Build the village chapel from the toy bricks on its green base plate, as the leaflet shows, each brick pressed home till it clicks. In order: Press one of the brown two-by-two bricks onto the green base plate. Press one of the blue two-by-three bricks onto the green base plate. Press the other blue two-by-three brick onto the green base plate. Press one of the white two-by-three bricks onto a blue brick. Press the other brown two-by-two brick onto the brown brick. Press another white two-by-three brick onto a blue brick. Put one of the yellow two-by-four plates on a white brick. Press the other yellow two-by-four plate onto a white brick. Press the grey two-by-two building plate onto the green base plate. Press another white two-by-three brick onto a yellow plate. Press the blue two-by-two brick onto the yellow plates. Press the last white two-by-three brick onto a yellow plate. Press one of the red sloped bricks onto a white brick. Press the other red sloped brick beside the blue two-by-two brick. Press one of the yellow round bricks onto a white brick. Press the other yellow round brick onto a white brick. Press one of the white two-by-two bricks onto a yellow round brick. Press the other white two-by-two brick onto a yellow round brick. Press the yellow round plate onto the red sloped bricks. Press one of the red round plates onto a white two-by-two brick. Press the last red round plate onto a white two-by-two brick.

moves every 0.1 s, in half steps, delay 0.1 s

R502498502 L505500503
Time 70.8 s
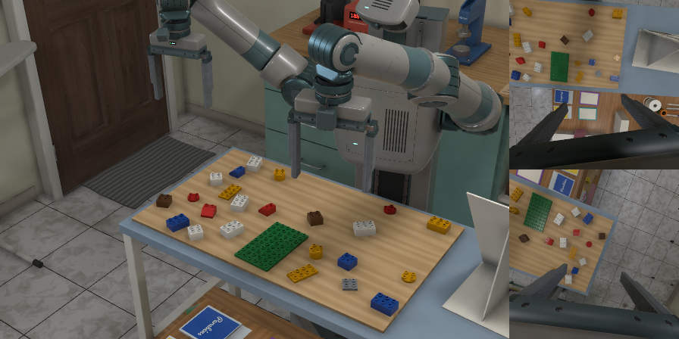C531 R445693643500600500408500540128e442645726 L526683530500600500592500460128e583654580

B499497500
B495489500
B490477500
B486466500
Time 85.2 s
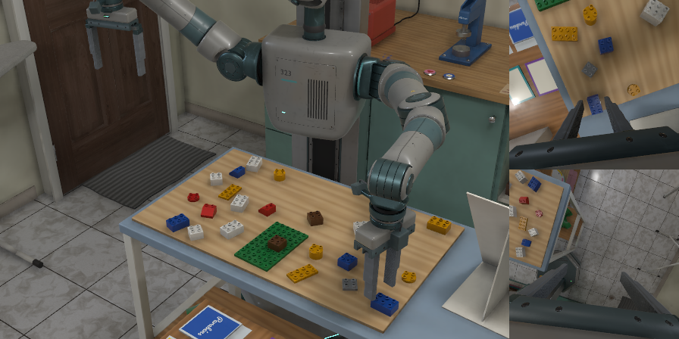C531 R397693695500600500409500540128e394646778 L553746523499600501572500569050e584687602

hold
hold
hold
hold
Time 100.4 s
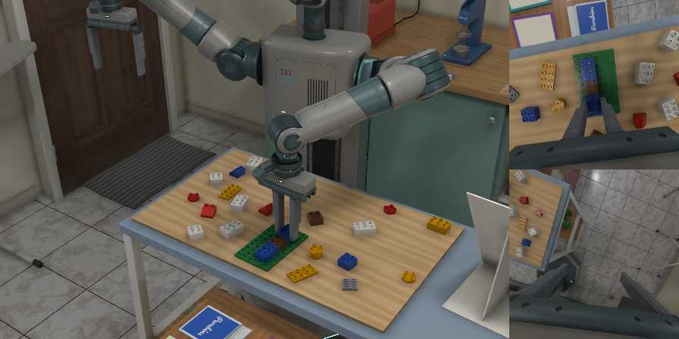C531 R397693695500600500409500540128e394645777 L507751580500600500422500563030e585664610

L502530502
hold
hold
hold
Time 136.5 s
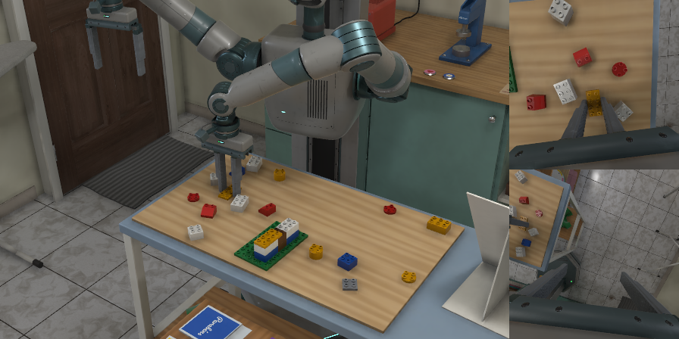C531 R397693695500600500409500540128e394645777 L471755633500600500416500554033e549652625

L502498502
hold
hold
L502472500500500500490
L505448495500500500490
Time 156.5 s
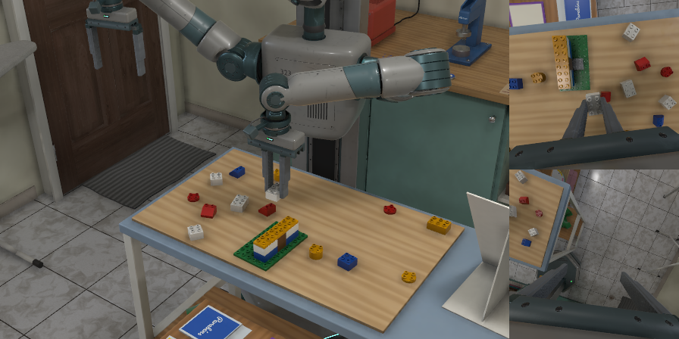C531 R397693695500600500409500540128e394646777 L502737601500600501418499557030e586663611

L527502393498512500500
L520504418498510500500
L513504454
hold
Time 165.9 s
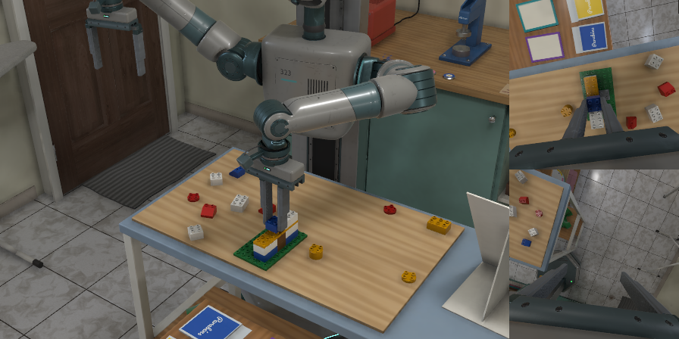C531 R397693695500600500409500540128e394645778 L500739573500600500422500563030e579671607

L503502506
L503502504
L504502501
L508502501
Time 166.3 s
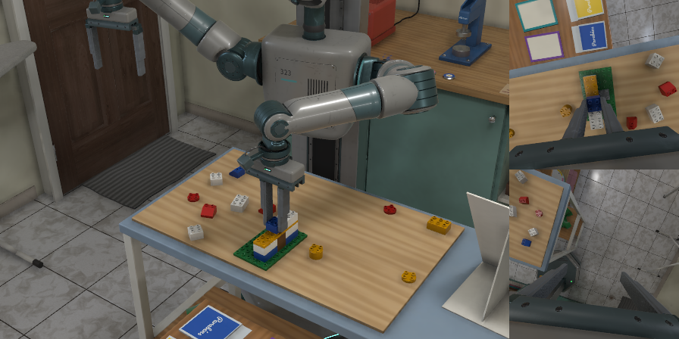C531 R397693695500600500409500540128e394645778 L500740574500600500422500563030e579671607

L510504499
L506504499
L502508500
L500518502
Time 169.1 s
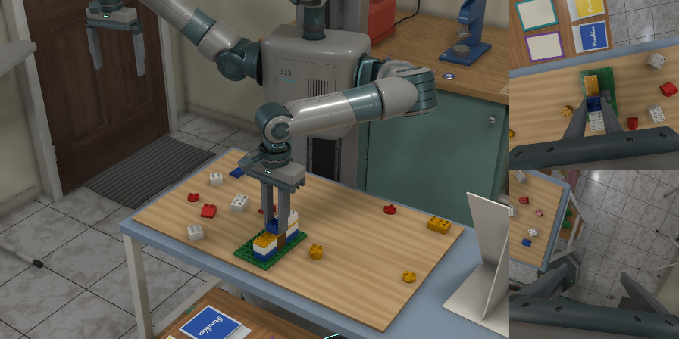C531 R397693695500600500409500540128e394645778 L500740573500600500422500563030e579672607

L501516504
L500518502
L500520502
hold
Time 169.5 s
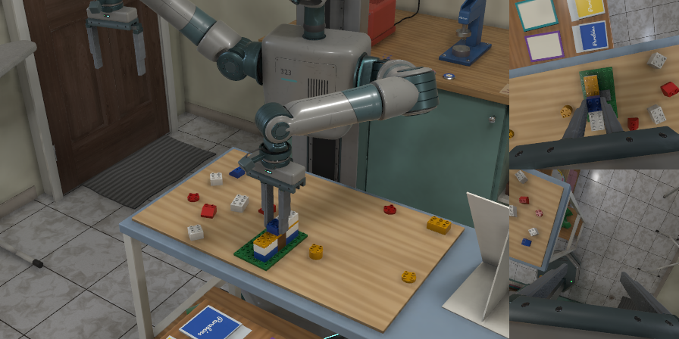C531 R397693695500600500409500540128e394645777 L500741573500600499422500563030e579672607

L500520502502500500500
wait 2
L500510502
L500502502502500500520
hold
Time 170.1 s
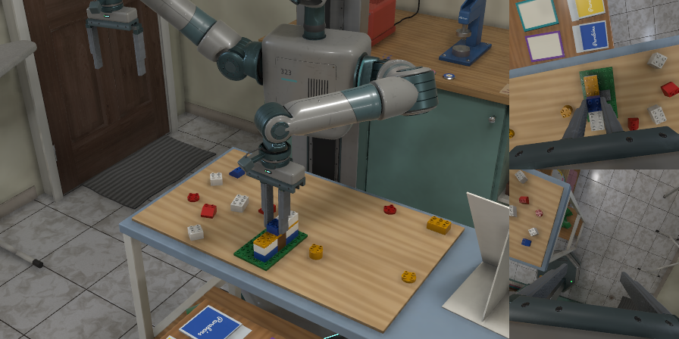C531 R397693695500600500409500540128e394645777 L500741573500600499422501563030e579672607

L502498502
hold
L505488503
L504464501
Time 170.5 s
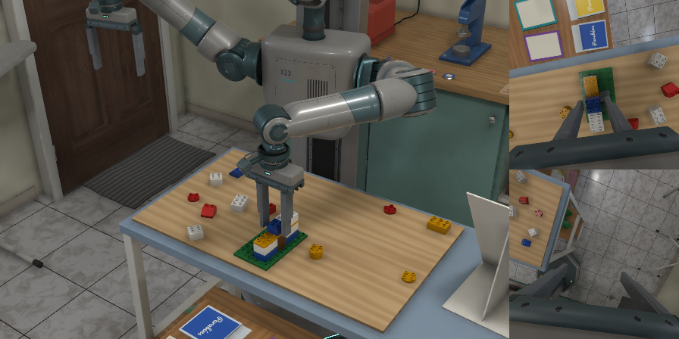C531 R397693695500600500409500540128e394645778 L500741574500600500422500563050e579673607

L499440508500498500500
L482442541500492500500
L462464583500484500500
L447492609500480500500e470468519
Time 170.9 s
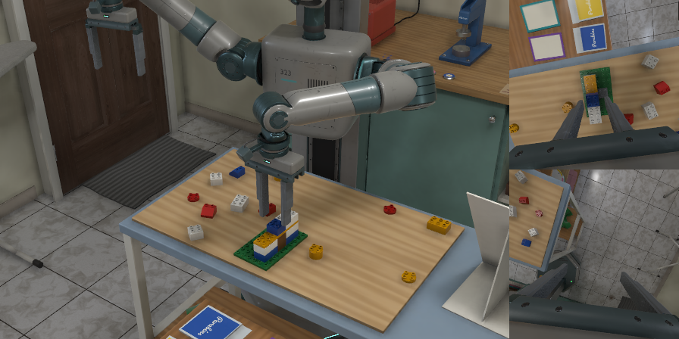C531 R397693695500600500409500540128e394645778 L500735574500600500422500562050e578669608

L444506615500478500500
L446518615500476500500
L446526615500476500500
L448540611502476502500
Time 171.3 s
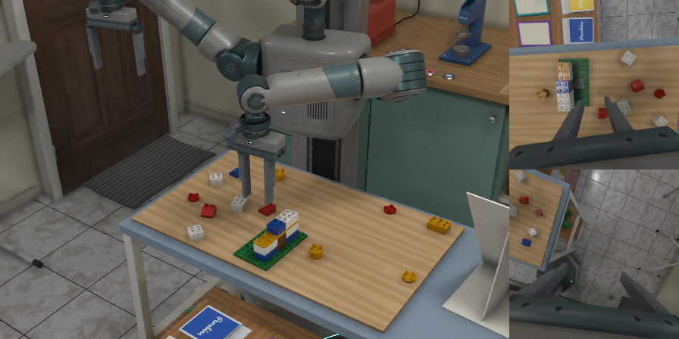C531 R397693695500600500409500540128e394646777 L490733593500600499414501552050e573663612

L452550602502478502500
L463556580502482502500
L476554556502486500500
L488536530
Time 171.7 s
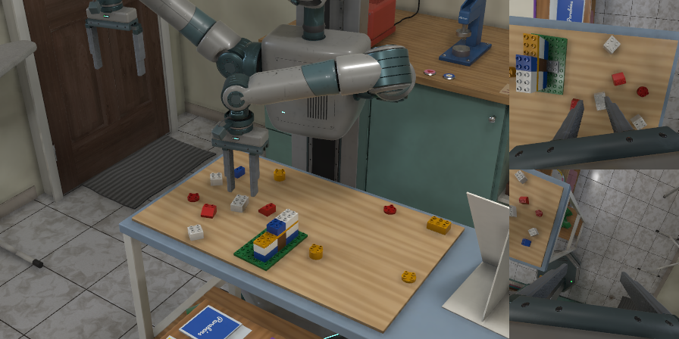C531 R397693695500600500409500540128e394645777 L480742614500600499407500537050e564662614

L496516515500496502500
hold
hold
hold
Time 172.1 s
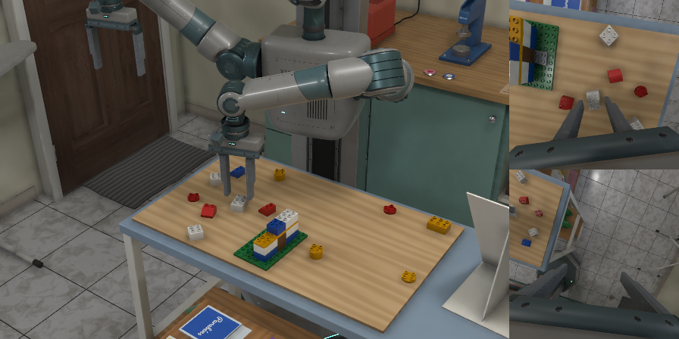C531 R397693695500600500409500540128e394645777 L478747618500600500406500534050e562663614

L502514500
L502530500
L502536500
L502528500
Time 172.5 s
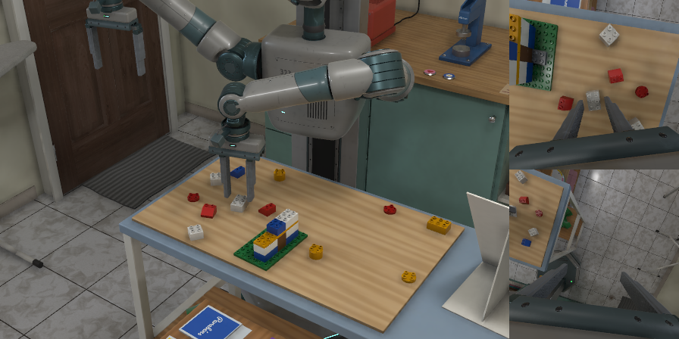C531 R397693695500600500409500540128e394645777 L478749618500600500406500534050e562664613

L502516500
L502508502
hold
hold
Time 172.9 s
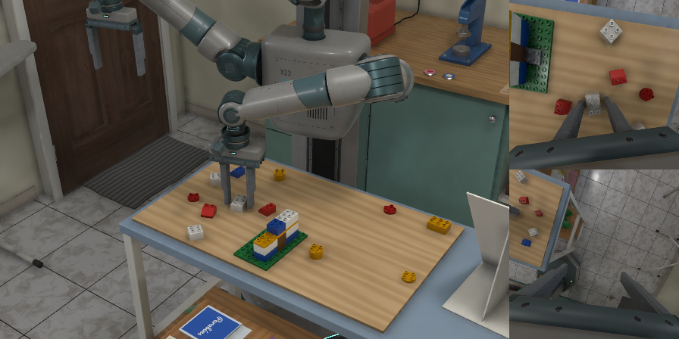C531 R397693695500600500409500540128e394645777 L478753617500600500406500534050e561667612

hold
L504498499500500500468
hold
hold
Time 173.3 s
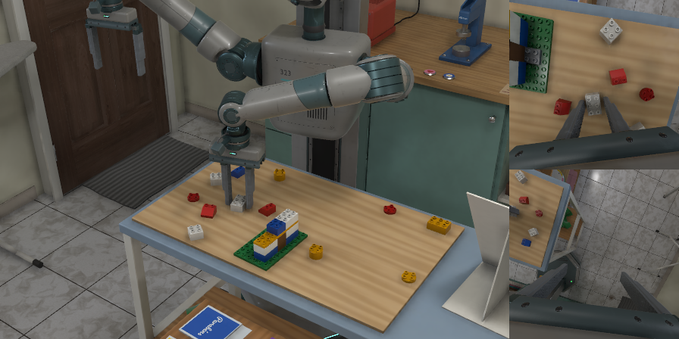C531 R397693695500600500409500540128e394645777 L478754617500600500406500534031e561667612

L502498502
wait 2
L502482502
L504464497500502500500e501482508
L509438476500508500500
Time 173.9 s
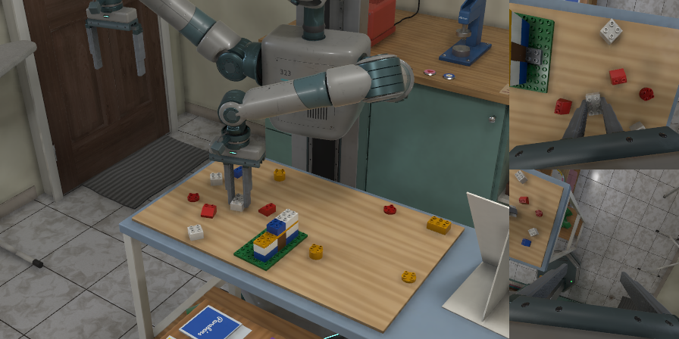C531 R397693695500600500409500540128e394645777 L478752617500600500406500534030e561666613

L517424453500512500500
L525426425500516500500
L531436408500518500500
L535452396500520500500
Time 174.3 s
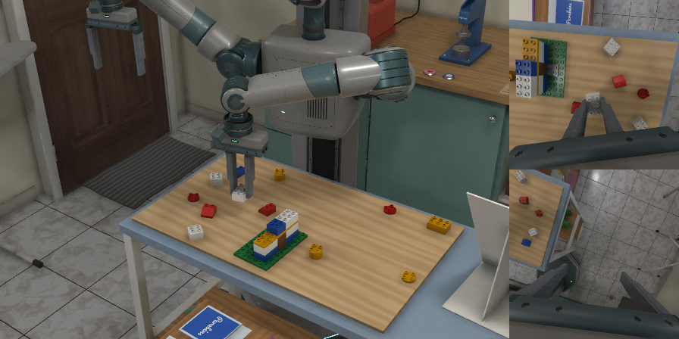C531 R397693695500600500409500540128e394645777 L481740608500600500409500541030e565663613

L534464392500520500500
L536474389498518500500
L536480389498518500500
L536488389498518500500
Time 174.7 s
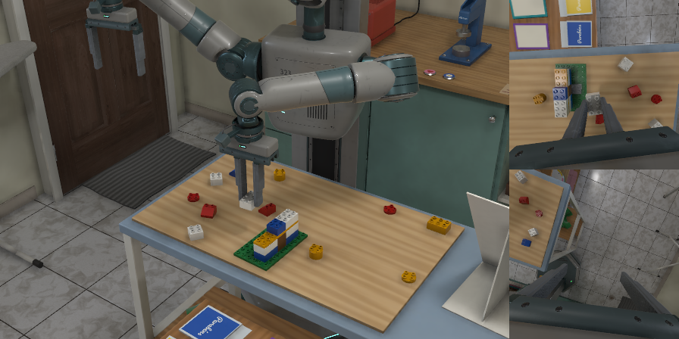C531 R397693695500600500409500540128e394645777 L487734588500600501415499552030e569665611

L536492391498518500500
L532500404498516500500
L525504425498512500500
L516504457
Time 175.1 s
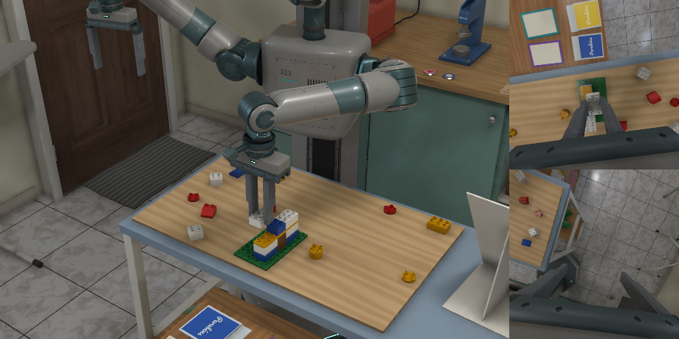C531 R397693695500600500409500540128e394645778 L492732571500600501420499560030e568670609

hold
hold
L502498502498502500500
hold
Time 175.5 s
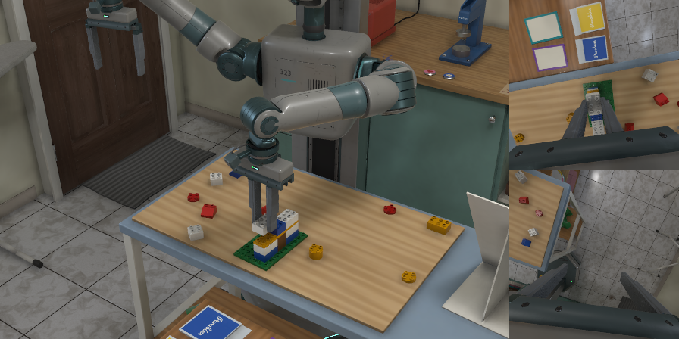C531 R397693695500600500409500540128e394646778 L494733565500600500422500562030e567672609

hold
L502516502
L502532502
L502536502
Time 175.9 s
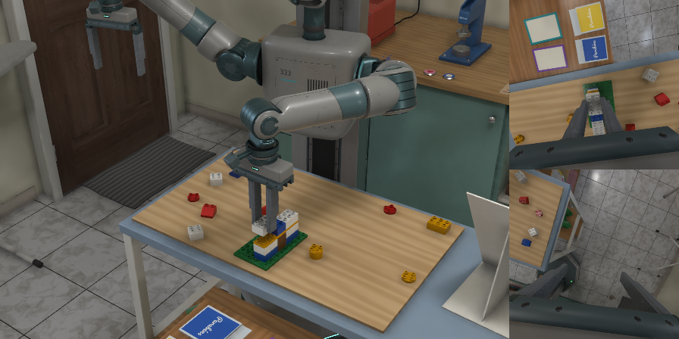C531 R397693695500600500409500540128e394645778 L494735565500600500422500563030e568672608

L504524501
L505514503
L505510503
L503506506
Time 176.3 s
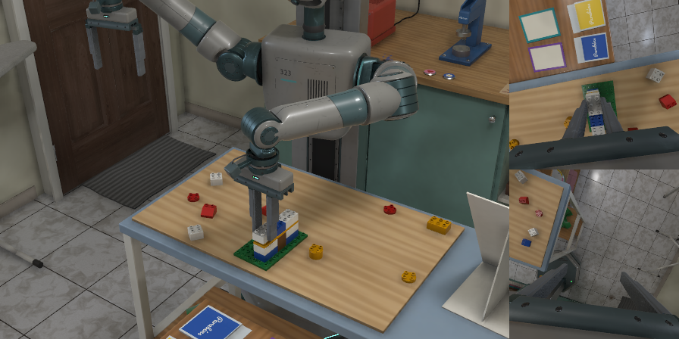C531 R397693695500600500409500540128e394645778 L494740566500600500422500563030e569675607

hold
hold
L506502501
L508502501e496498501
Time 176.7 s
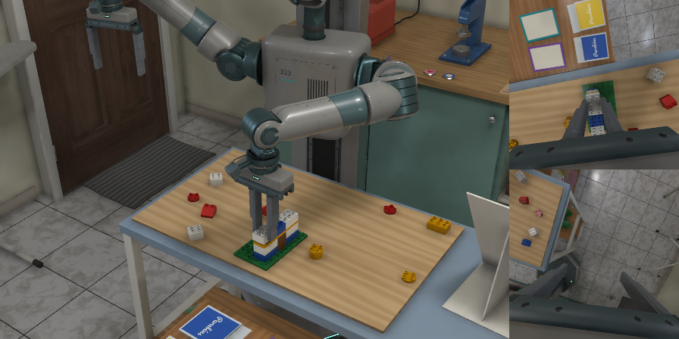C531 R397693695500600500409500540128e394645778 L494740566500600499422500563030e569675607

L510504499
L506504499
L500506500
L500516500
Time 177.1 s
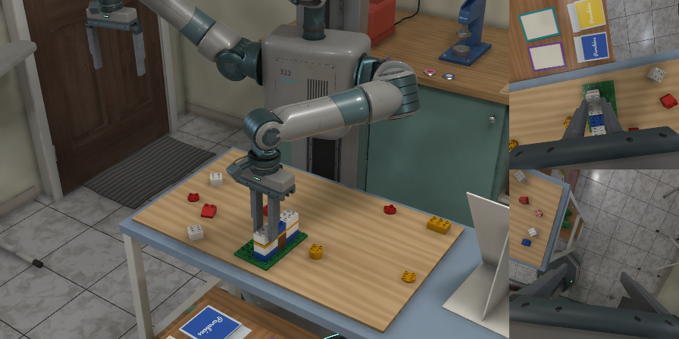C531 R397693695500600500409500540128e394645778 L494740566499600500422499563030e570674607

L500526500
L500528500500500500500
hold
hold
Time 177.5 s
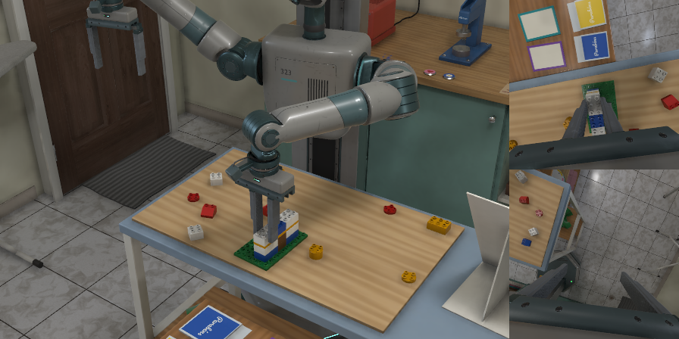C531 R397693695500600500409500540128e394645777 L494741566500600500422500563030e569675607

L500512500
L500502500500500500520
hold
hold
L503494504
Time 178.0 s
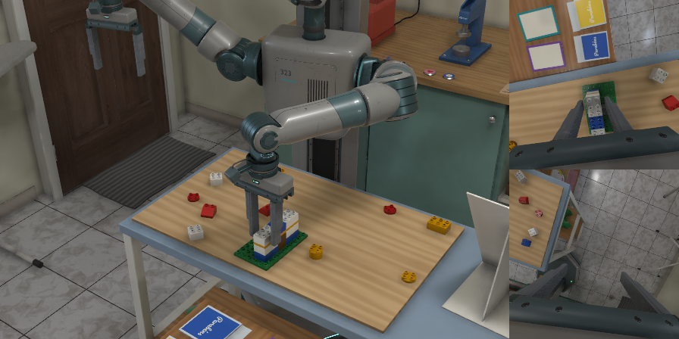C531 R397693695500600500409500540128e394645777 L494742565500600500422500563050e568675607

L505486503
L505462503
L503438506500496500500
L502442530500476500500
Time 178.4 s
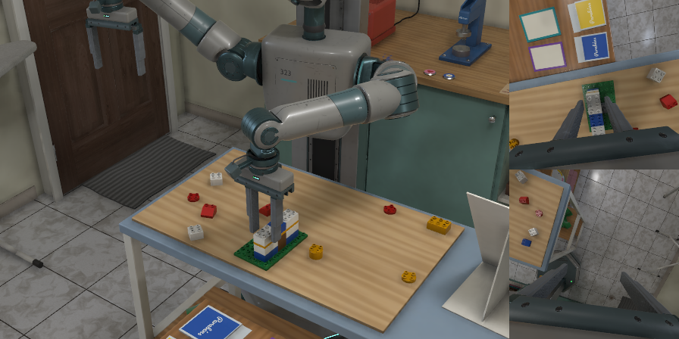C531 R397693695500600500409500540128e394645778 L494738566500600500422500563050e569674608

L505464558500452500500
L506488578500434500500
L506498584500428500500
L505506586502428500500e524468513
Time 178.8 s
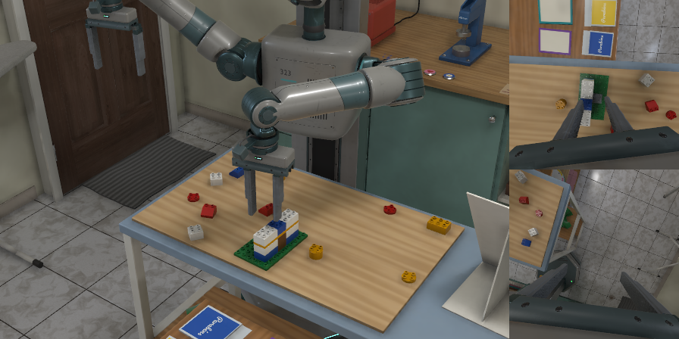C531 R397693695500600500409500540128e394645778 L494732576500600499407500537050e572668610

L504508584502428502500e520464515
L504514584502428502500
L504518584500428500500
L506524582500430500500
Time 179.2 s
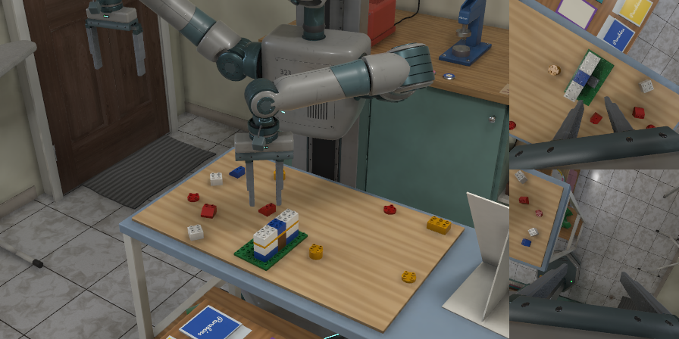C531 R397693695500600500409500540128e394645777 L494734589500600499400500498050e577661613

L506528580502430500500
L505536576502428502500
L504542568502430502500
L504544552502440500500
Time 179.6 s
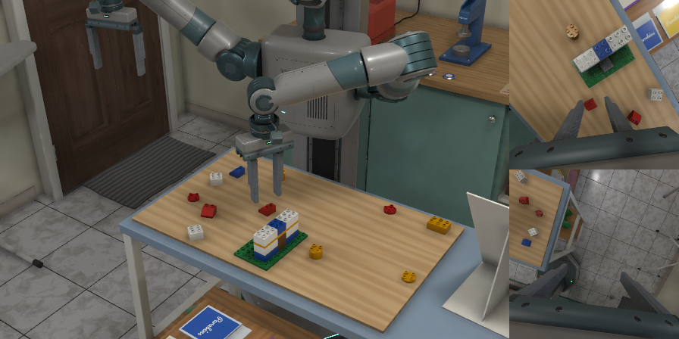C531 R397693695500600500409500540128e394645777 L495739603500600499411500455050e578655616

L503540536502452500500
L503526520500472500500
hold
hold
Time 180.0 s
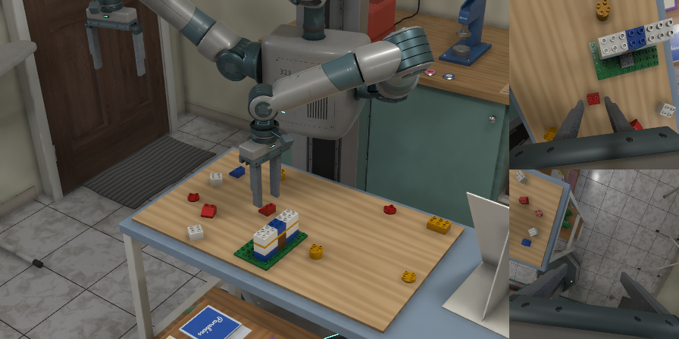C531 R397693695500600500409500540128e394645777 L495747611500600500430500429050e576653617

hold
L502514500502500500500
L502530500
L504536499
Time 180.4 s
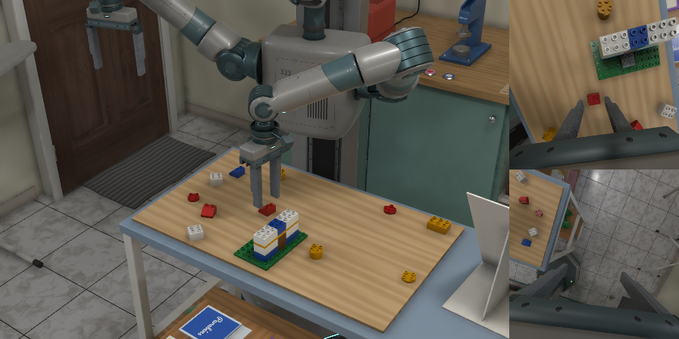C531 R397693695500600500409500540128e394645777 L495748611500600500430500428050e576653617

L504528501
L502516502
L502508502
hold
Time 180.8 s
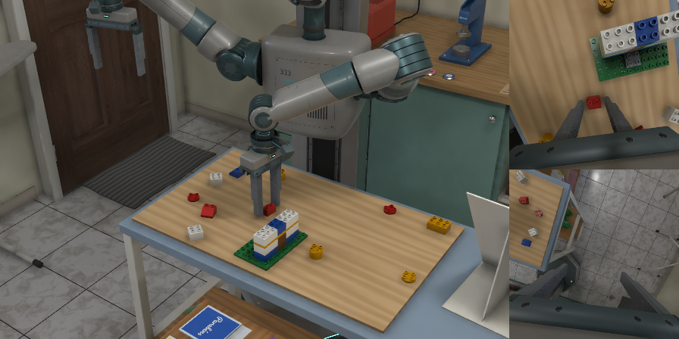C531 R397693695500600500409500540128e394645777 L495753611500600500430501428050e575656615

hold
hold
L502498502498498500468
hold
L502498502500500500500
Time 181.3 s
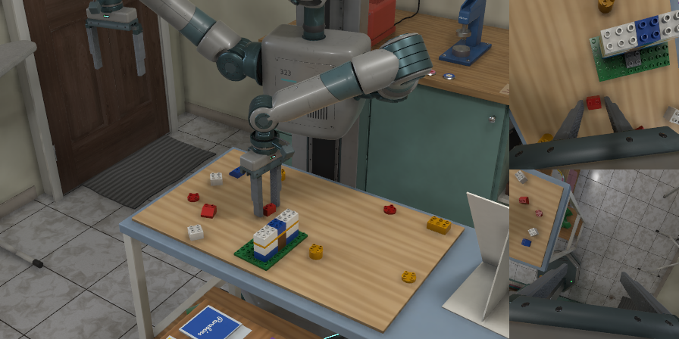C531 R397693695500600500409500540128e394645777 L495754611500600500430501428050e575656615

hold
hold
hold
L502482502
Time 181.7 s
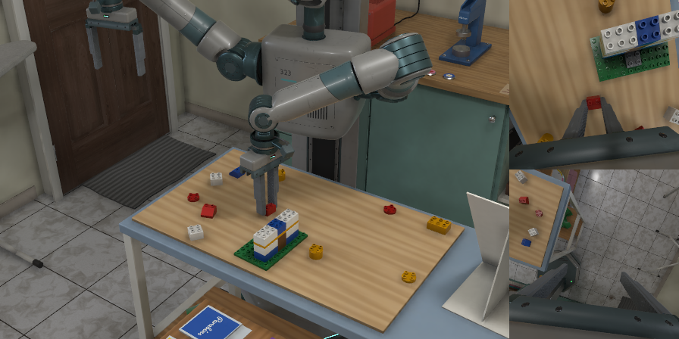C531 R397693695500600500409500540128e394645777 L495754611501600500430501428030e575656615

L502466500500504502500
L503444493500524502500
L506436485500548500500
L510432472500564500500e516498500
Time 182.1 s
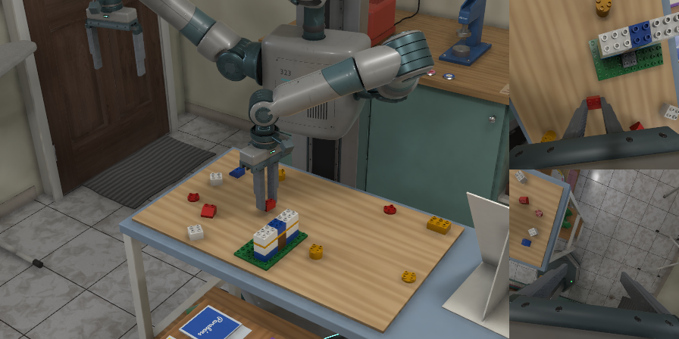C531 R397693695500600500409500540128e394645777 L495749611500600500427500431030e577655616

L511438462500570500500e516506496
L513444452500572500500
L514452445500572500500
L517460439498572500500
